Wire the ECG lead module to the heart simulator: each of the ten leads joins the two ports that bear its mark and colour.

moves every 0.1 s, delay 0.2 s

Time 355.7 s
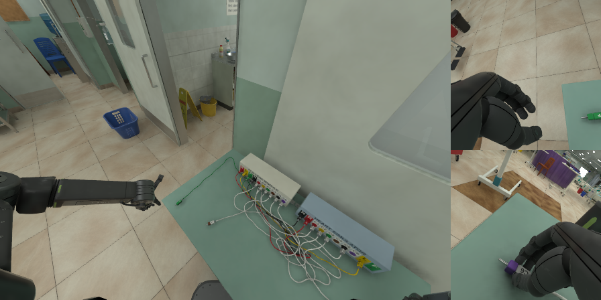C545 R633697215502597477426486434008t513529604i520550605m505549605r492534553l482533548e620590245 L425658327529595508593474474017t513476605i520446605m505446605r492467556l482467550e389562283

Rr500500498l500500498
R499499499m500492496r500500498l500500498
R499493499
R499485500r500500498l500500498
R499479500
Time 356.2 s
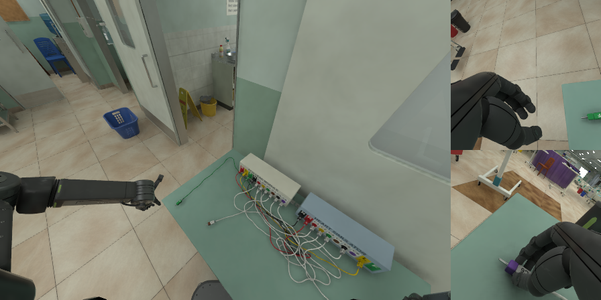C545 R632697215502597477426486434008t513529604i519550605m505549605r492533551l482533546e620590245 L425658327529595508593474474017t513476605i520446605m505446605r492467556l482467550e389562283

R499477500
R498483500r499501499l500501499
R499490500
R499495499
hold
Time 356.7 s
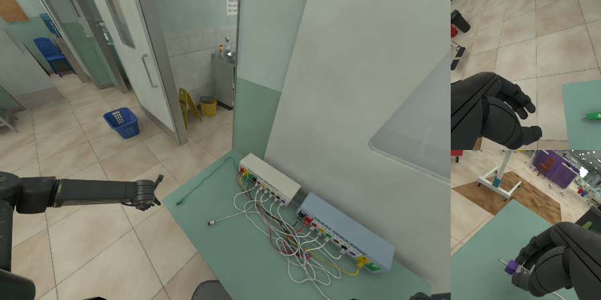C545 R632690215502597478426486434008t513529604i519549605m506549605r492534548l482534544e625581244 L425658327529595508593474474017t513476605i520446605m505446605r492467556l482467550e389562283

Rr500501499l500501499
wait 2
R499497500501500499500
R498493500503499498500
R497486503505497496500
R495481505507495495500
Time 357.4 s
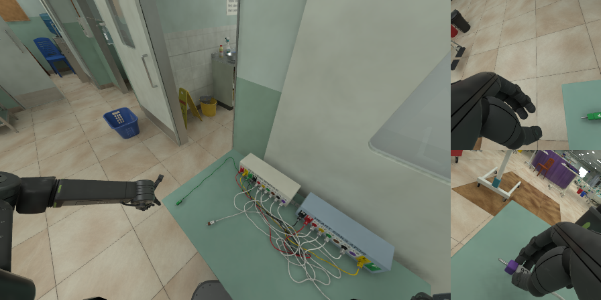C545 R632689215502597478426487434008t513529604i519549605m506549605r491535547l482535543e625580244 L425658327529595508593474474017t513476605i520446605m505446605r492467556l482467550e389562283

R493480510508490495500
R491483515507486496500
R491488520505482498500
R492493524502479500500
R493497526500476501500
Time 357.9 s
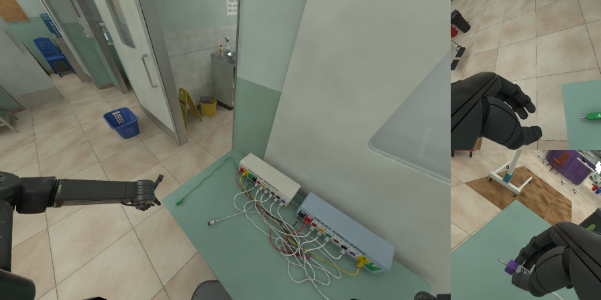C545 R630683219510599487433497425008t513529604i519549605m506549605r491535547l482535543e629568242 L425658327529595508593474474017t513476605i520446605m505446605r492467556l482467550e389562283

R493499527498474501500
R493500527498474501500
R493500526498475500500
R493499526498475500500
R494499526498475500500
